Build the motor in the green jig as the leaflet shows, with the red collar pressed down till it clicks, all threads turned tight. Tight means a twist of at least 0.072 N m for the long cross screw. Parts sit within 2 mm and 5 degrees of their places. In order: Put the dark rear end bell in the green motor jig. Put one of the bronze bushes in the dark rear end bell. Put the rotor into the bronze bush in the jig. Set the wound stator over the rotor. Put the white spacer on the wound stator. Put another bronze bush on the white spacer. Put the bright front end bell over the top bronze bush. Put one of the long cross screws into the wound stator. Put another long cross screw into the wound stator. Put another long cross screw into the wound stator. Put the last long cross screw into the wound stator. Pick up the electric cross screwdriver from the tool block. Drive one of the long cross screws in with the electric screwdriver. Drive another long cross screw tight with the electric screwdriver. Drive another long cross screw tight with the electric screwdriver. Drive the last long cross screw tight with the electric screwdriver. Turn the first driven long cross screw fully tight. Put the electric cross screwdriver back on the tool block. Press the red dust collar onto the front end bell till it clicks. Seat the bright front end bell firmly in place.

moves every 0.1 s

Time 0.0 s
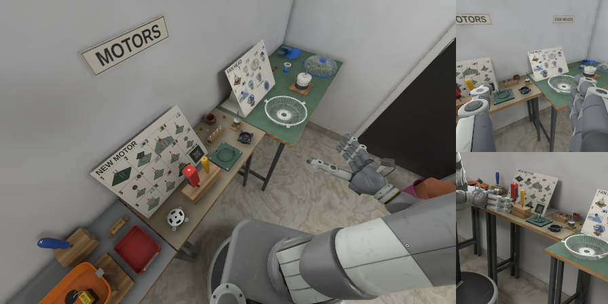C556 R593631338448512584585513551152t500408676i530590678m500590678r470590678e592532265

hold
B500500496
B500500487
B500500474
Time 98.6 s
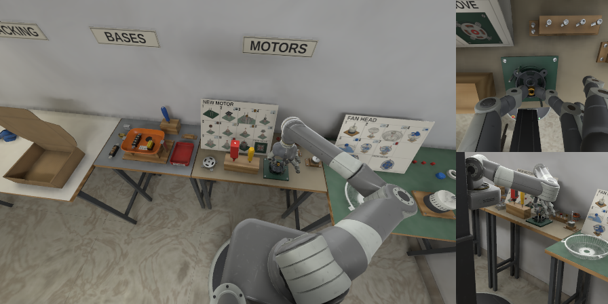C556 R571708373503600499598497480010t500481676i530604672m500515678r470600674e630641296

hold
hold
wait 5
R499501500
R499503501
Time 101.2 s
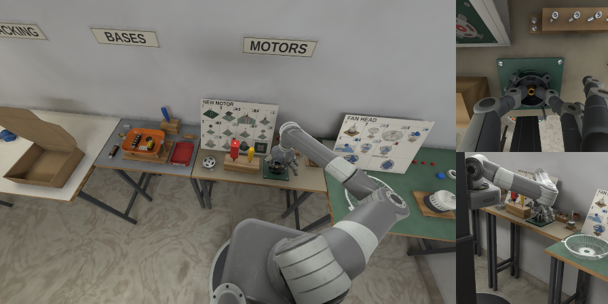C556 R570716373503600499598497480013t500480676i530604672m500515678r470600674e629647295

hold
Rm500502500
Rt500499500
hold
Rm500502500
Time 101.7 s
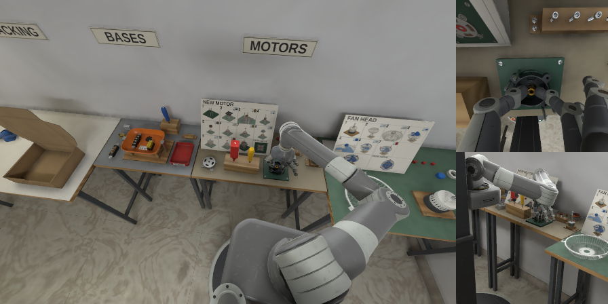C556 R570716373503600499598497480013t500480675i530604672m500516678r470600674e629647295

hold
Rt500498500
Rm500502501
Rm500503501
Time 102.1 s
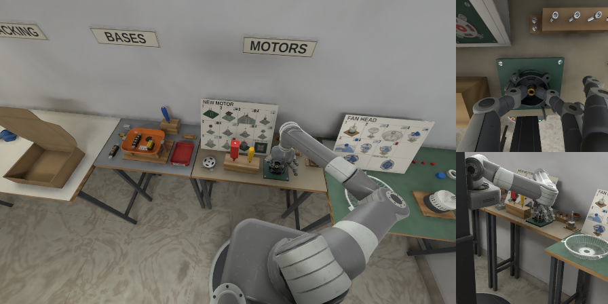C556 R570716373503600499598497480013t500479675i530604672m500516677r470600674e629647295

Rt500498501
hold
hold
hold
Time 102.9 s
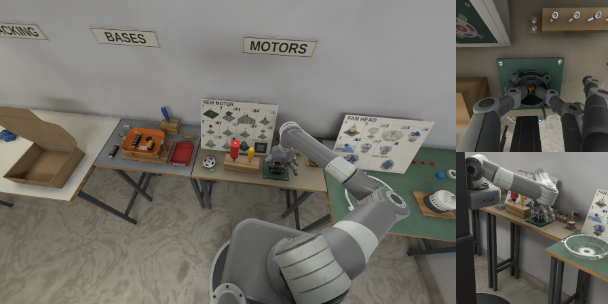C556 R570715373503600499598497480014t500479676i530604672m500516678r470600674e629647295

hold
hold
Rt500500501i500520485m500500499r500524483
Rt500503499i500517488m500495498r500521486
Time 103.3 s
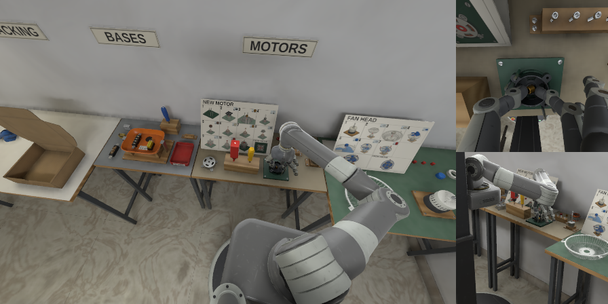C556 R570715373503600499598497480014t500479676i530608670m500516678r470605671e629647295

Rt500504499i500505496m500493498r500508495
Rt500501500i500506495m500502501r500507495
Ri500506495r500506495
hold
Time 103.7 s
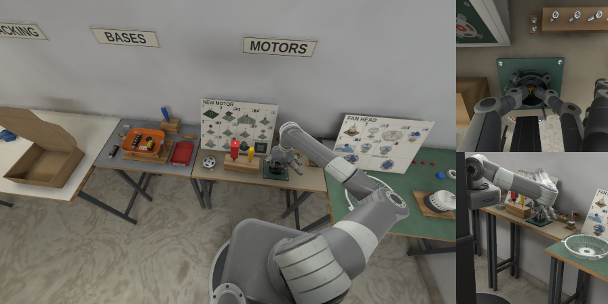C556 R570716373503600499598497480010t500481675i530622660m500515677r470622659e629647295

Ri500503497
Rr500504497
hold
Ri500503497r500502498
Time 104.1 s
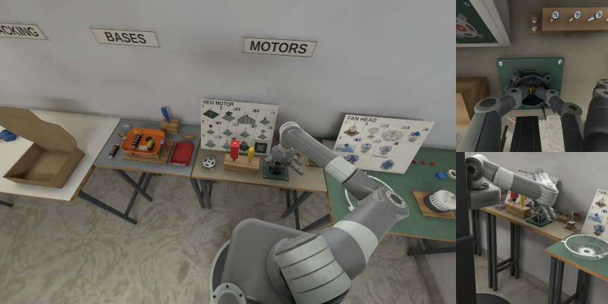C556 R570716373503600499598497480012t500481676i530622660m500516678r470624658e629647295

R500499500
R500498500
R500497500
R500495500i500504496
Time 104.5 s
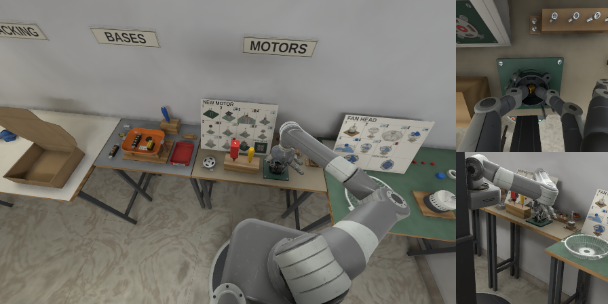C556 R571715373503600499598497480013t500481676i530622660m500517678r470625657e629646295

R500492500
R499491500
R499491500
R500494500
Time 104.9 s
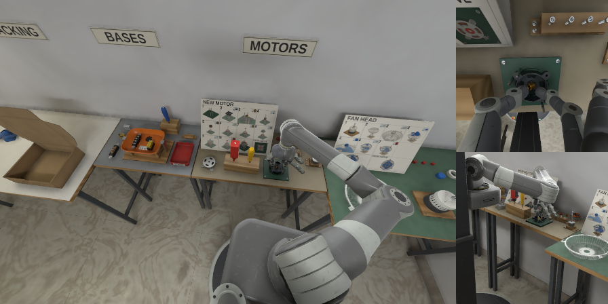C556 R570711373503600499598497480013t500481676i530622660m500517678r470625657e630643296

R501496500e500500500
hold
hold
hold
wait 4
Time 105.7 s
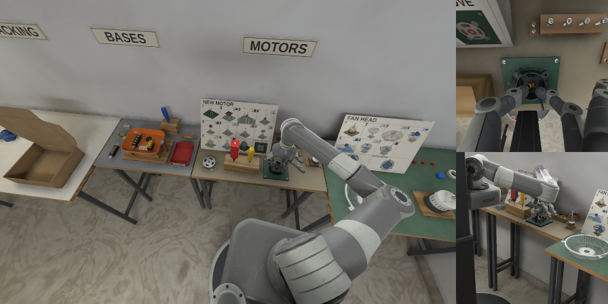C556 R571710373503600499598497480013t500481676i530622660m500517678r470625657e630643296

R499500500501498500500t500501500i500503497m500498500
R499499500501495500500t500504499i500500499m500494498r500495504
R500499500502492500500t500501500i500503497m500498500r500499500
R500500500504488500500t500503499i500502498m500495498r500497502e500513491
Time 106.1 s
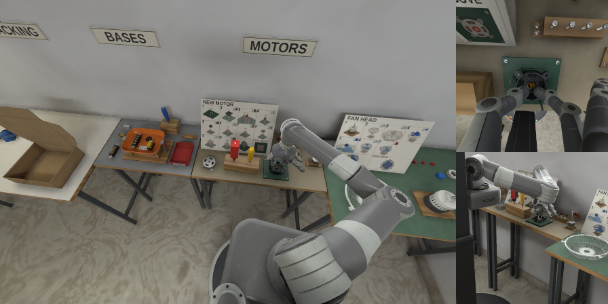C556 R570710373503600501599497487007t500483675i530619662m500513677r470622659e630644295

R500500501505485500500t500501500i500506495m500500501r500503498e501513489
R500499501506483500500t500503499i500503497m500496498r500499502e504501490
R500499501506482499500t500500501i500505495m500502501r500502498
R500499501506482499500t500501500i500503498m500498500r500499500e505501488
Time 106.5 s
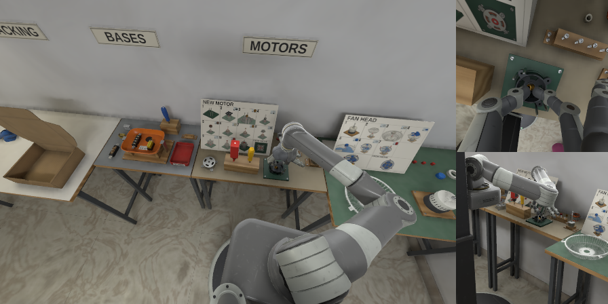C556 R570710374502599510599497513004t500484675i530620661m500511676r470623659e631647290

R500500501506482500500t500503499i500499500m500496499r500496503e506499487
R500499501506482500500t500500501i500504496m500502501r500502498
R500499500506482500500t500499501r500503498
R500499501506482500500e505500486
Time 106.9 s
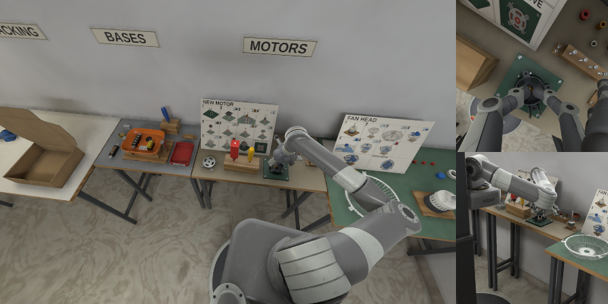C556 R570709374498598519592494540004t500485676i530623658m500512678r470624658e633649284

R500500501506483500500
R500500501505483500500
R500500501505482500500e504501487
R500499502506482500500
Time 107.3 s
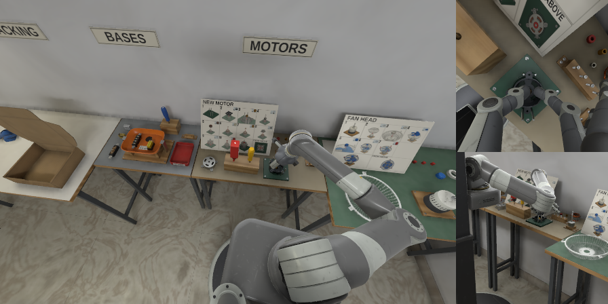C556 R570709375492596526577490563006t500484676i530624657m500514678r470625657e635648279

R501500501506483500500
R500501501505485500500
R500502501504488500500e501504490
R500504501503491500500e502499493
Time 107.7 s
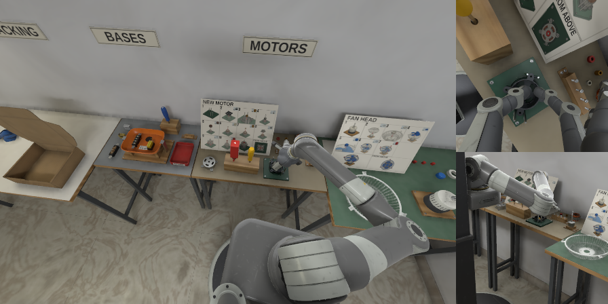C556 R570710376486594531561484578006t500484676i530624657m500514678r470625657e635651273

R500506500502495500500e502496496
R500506500e502494499
R501504500
R500503500500500500500
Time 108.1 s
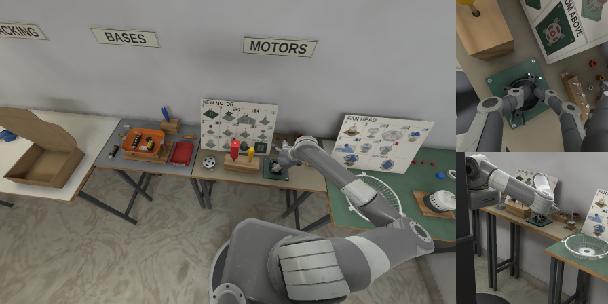C556 R570712376485594531557482580006t500484676i530624657m500514678r470625657e636650272

hold
hold
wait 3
R501500500
R502499499
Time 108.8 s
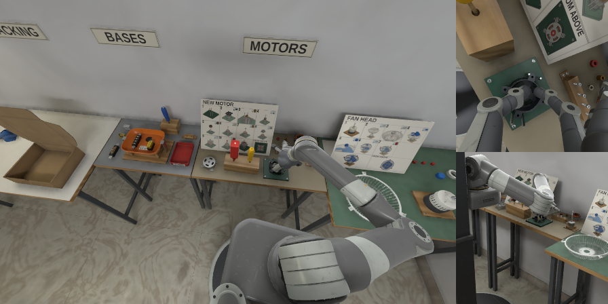C556 R570713376485594531557482580006t500484676i530624657m500514678r470625657e636650272

R503499499
R504500499
R504500499
R504500499
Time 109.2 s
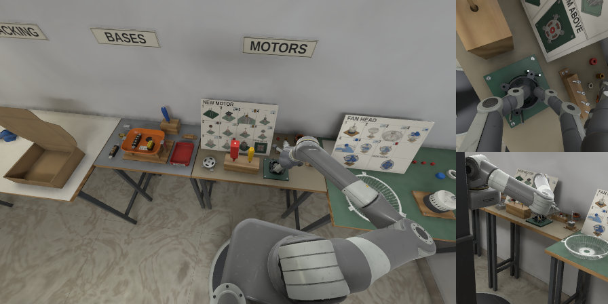C556 R572713375485594531557482580006t500484676i530624657m500514678r470625657e636650271

R504500499
R504500500
R503500500
hold
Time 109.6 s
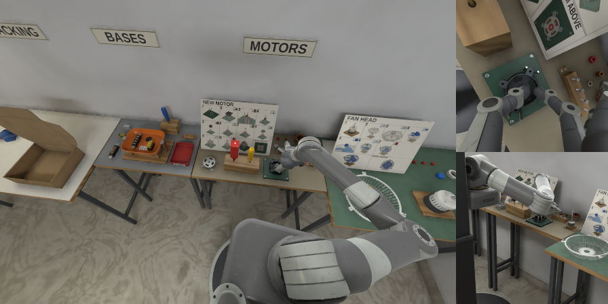C556 R573713375484594531557483580006t500484676i530624657m500514678r470625657e637649270

hold
hold
hold
R500499500
hold
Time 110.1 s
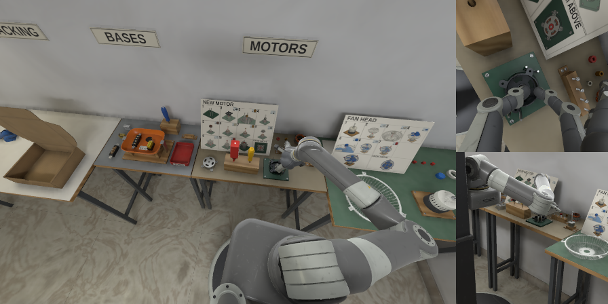C556 R573712375485594531557483580006t500484676i530624657m500514678r470625657e637649270

R500497500
R500495500
R501492499e501498499
R502490497
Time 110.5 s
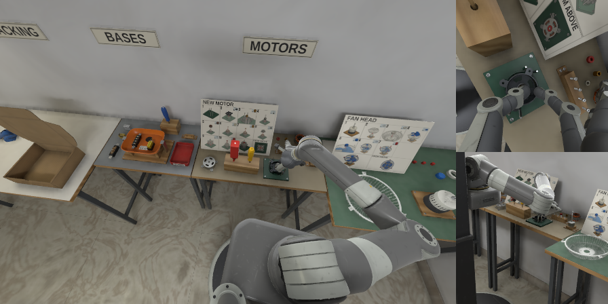C556 R574710375485594532557482580006t500484676i530624657m500514678r470625657e637648270

R503488497
R504488497
R504492498
R503495499
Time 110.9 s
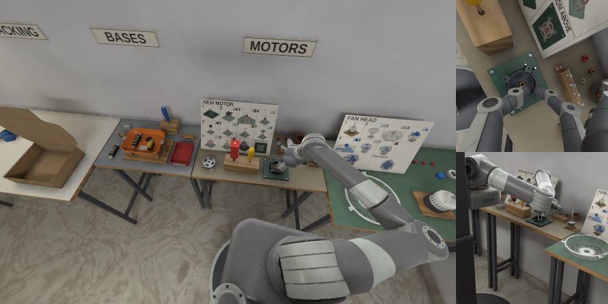C556 R575706374485594532557482580006t500484676i530624657m500514678r470625657e639645269

hold
R500499500
hold
hold
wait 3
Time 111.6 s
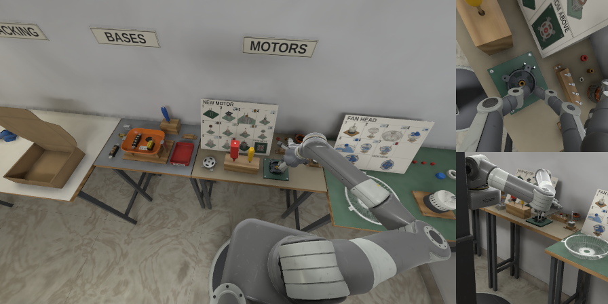C556 R575705374485594531557482580006t500484676i530624657m500514678r470625657e639644269

Re501496501
Re504484502
Re506472504
Re506467505
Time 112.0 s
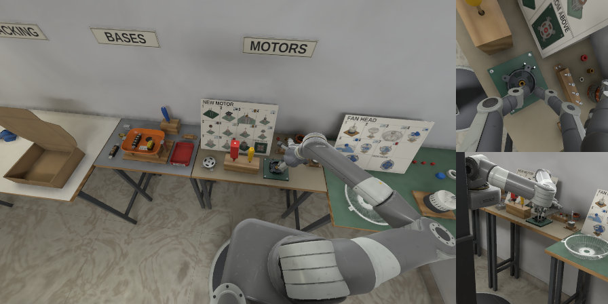C556 R575705374485594531557482580006t500484676i530624657m500514678r470625657e640637270

Re505464506
Re503464507
Re501467507
Re500468507
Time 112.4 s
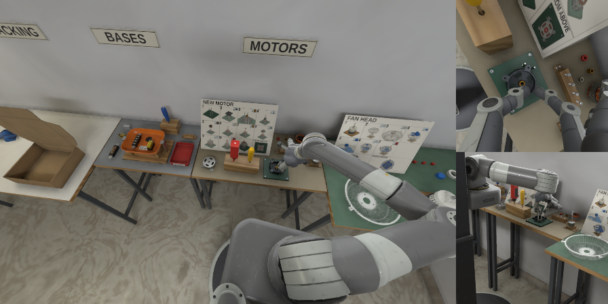C556 R575705374485594531557482580006t500484676i530624657m500514678r470625657e642622273

Re498469508
R499500500e498468507
Re495468510
Re494469510
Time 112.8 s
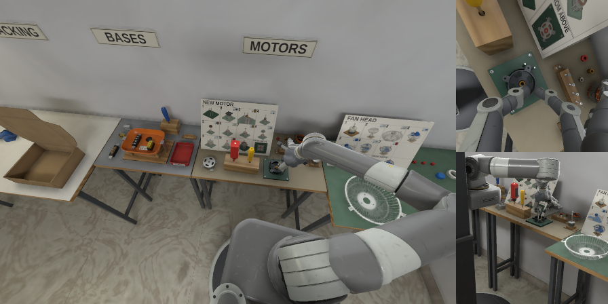C556 R575705374485594532557482580006t500484676i530624657m500514678r470625657e640607277

Re493470509
Re492469509
Re490471511
Re489471511
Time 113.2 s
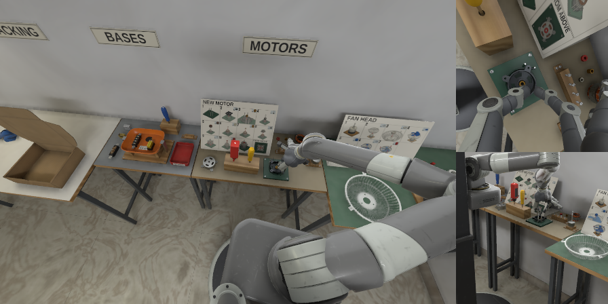C556 R575705374485594532557482580006t500484676i530624657m500514678r470625657e637594281

Re488471511
Re486472511
Re486474511
Re490483507
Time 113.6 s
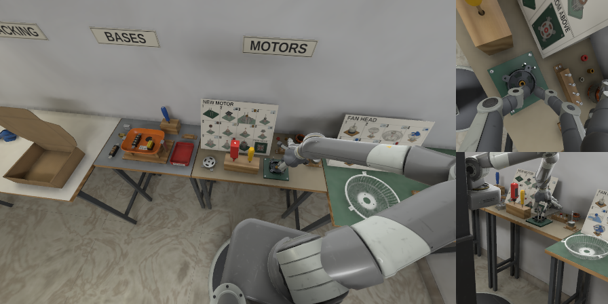C556 R575705374485594532557482580006t500484676i530624657m500514678r470625657e631582286

hold
hold
hold
hold
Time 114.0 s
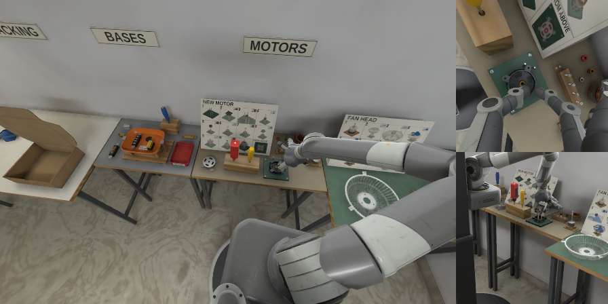C556 R575705374485594532557482580006t500484676i530624657m500514678r470625657e630580287

R500496500500501501500t500497500m500503500
R500492500500504502500t500489500m500511500
R500486499501508503500
R501481499502511504500
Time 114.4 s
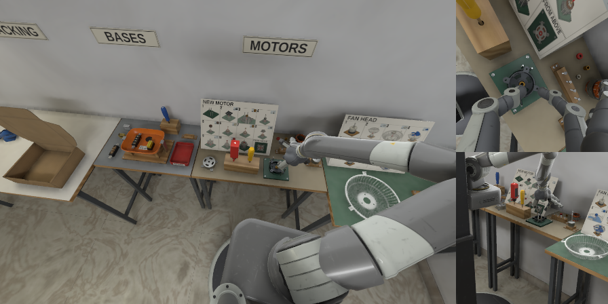C556 R575700374484593534565484575024t500476676i530624657m500523678r470625657e629577285

R505479499502514504500
R510482499503516505500
R517489500504516505500e503493481
R523495499505516505500e508501478
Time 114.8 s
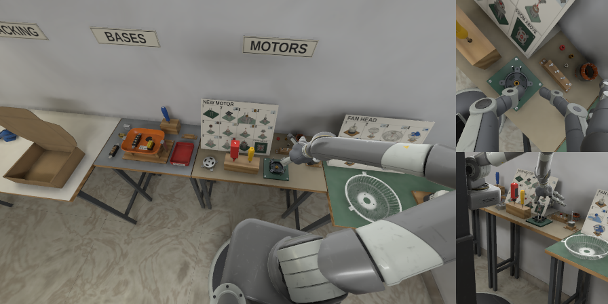C556 R581694374487590542582485556028t500473676i530624657m500525678r470625657e629571278

R527501499505516505500e511508478
R530504499505517504500e513515477
R531504499505517504500e515520474
R531504499506516504500e516525472
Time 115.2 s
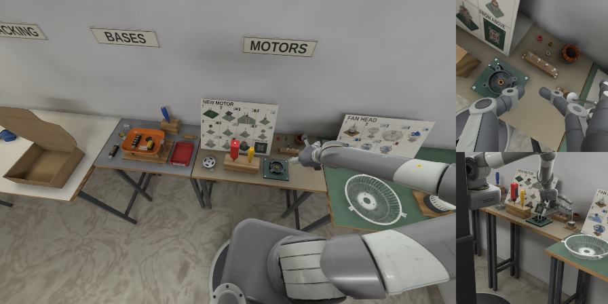C556 R594695373493585551594488532028t500473676i530624657m500525678r470625657e634576268

R532504499506516503500e516528471
R531505499505517503500e514530473
R530504500505517504500e512531474
R530504500506517504500
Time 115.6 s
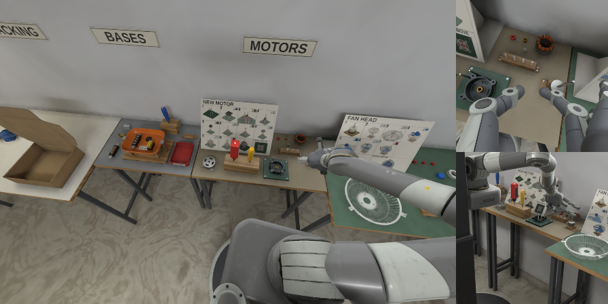C556 R608697373502581559600493506028t500473676i530624657m500525678r470625657e640589256

R531505499506517503500
R530504499506516503500
R526503500505514503500e505529480
R523503500504512503500
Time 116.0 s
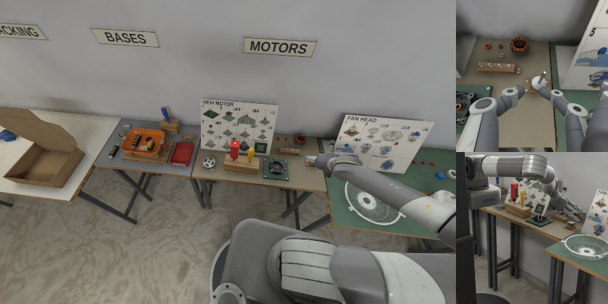C556 R621699373512577563599498483028t500473676i530624657m500525678r470625657e643602246

R517503499503509502500
R509502500502506501500
R504501500
R501500500
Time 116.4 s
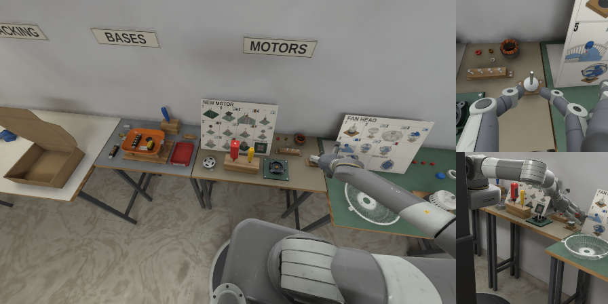C556 R625699373516575564597500476028t500473676i530624657m500525678r470625657e643607243

hold
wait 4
R500502502
R501504504
R501507508500501500500
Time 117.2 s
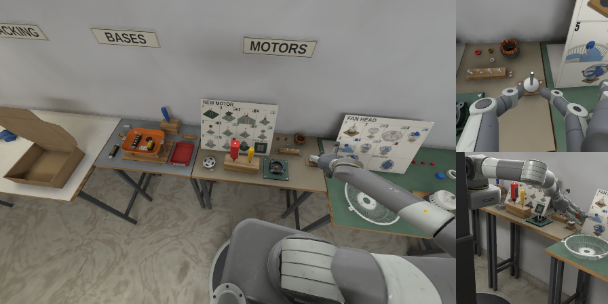C556 R625700374516575564597500476028t500473676i530624657m500525678r470625657e643607244

R502510511
R502511512
R503511511500500499500e501515510
R502508509e501512507
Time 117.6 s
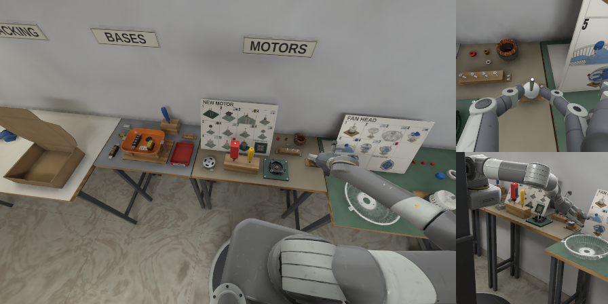C556 R626705379517575564597500475028t500473676i530624657m500525678r470625657e644612249

R501505507
R500504504
R500503502
hold
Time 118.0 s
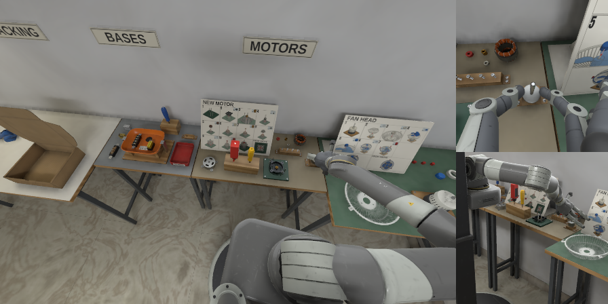C556 R627707381517575564597500475028t500473676i530624657m500525678r470625657e644614251

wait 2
Rt500505500m500495500
hold
Rt500505500m500495500
Rt500505500m500495500
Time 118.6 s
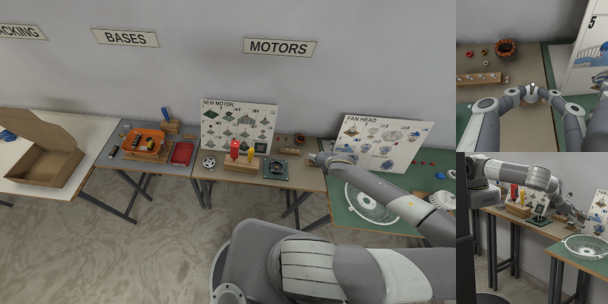C556 R627707381517575564597500475019t500477676i530624657m500520678r470625657e644615251

Rt500505500m500495500
Rt500505500m500495500
Rt500505500m500495500
Rt500505500m500495500
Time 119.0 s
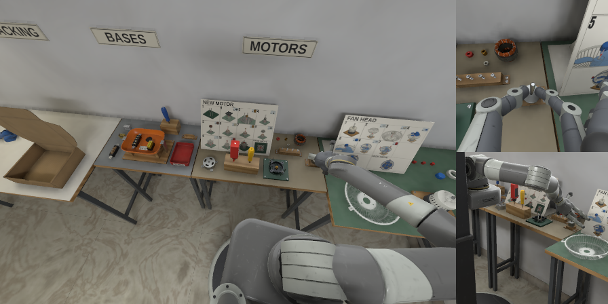C556 R627707381517575564597500475008t500483676i530624657m500514678r470625657e644614251

Rt500505500m500495500
Rt500501499m500499499
Rt500504498i500498502m500492497r500498501
Rt500508496i500494505m500486493r500495505
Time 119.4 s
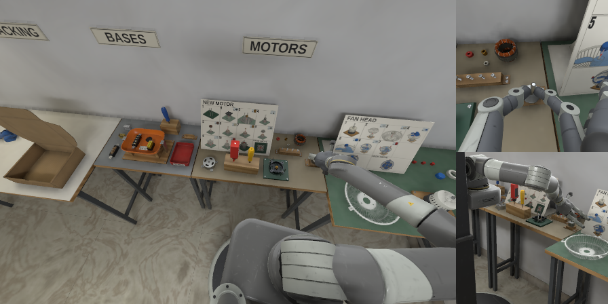C556 R627707381517575564597500475005t500485676i530624657m500513678r470624658e644614251

Rt500512495i500493506m500482492r500493506
Ri500492506r500492506
Ri500492506r500492506
Ri500492506r500492506
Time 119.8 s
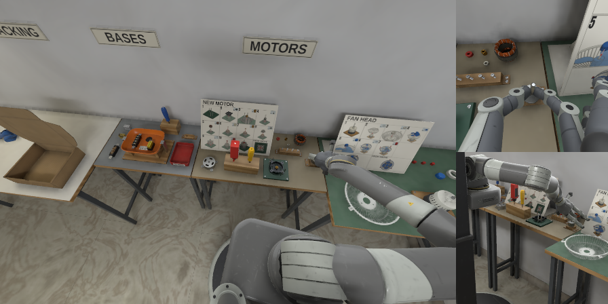C556 R627707381517575564597500475002t500486676i530615665m500511678r470615665e644615251

R500498500i500492505r500492505
R500495500i500492505r500492505
R500488500i500492505r500492505
R499482500i500492505r500492505
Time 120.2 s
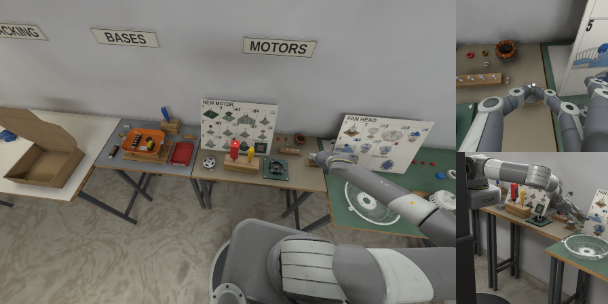C556 R627705381517575564597500475002t500486676i530605671m500511678r470605671e644612251

R496477499i500492504r500493504e498483499
R489476498
R480478496i500496502
R468482494500499500500i500497501r500498501e499490502
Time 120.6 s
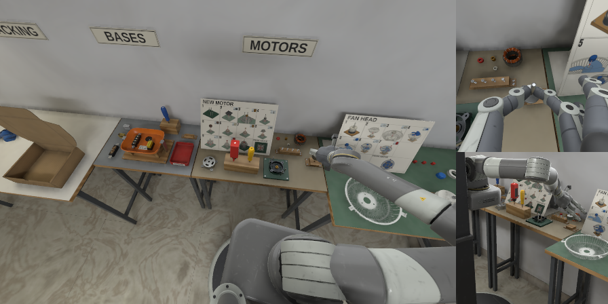C556 R622694380517575564597500475002t500486676i530597675m500511678r470599675e643604251

R458487493500498500500e500497505
R451491491e500501512
R448495491500499500500e501504516
R447500491500498500500e500508522
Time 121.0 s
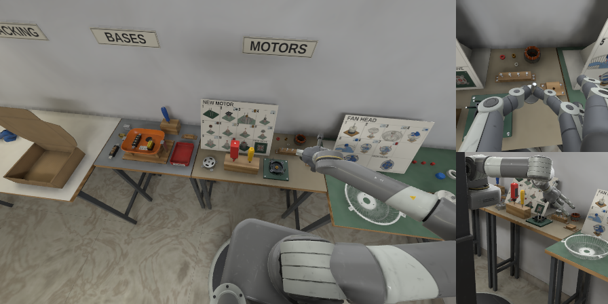C556 R601691376516575564597499477002t500486675i530595676m500511678r470598675e643605256

R448505491500498500500e500513526
R449510490500498501500e498519529
R453512491e497520531
R460512493500499500500e496519531
